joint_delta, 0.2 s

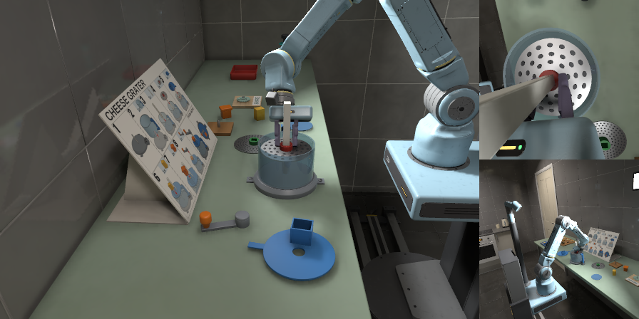R joints -2 29 10 110 32 52 52, 526 189 113, 0 58 -81, 100 1 0, 30. Torso joints 486. Base. Camera 530 1034 536, 10 -87 -49, -99 -9 -4

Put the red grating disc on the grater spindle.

R500501500501501499499512 B500500500
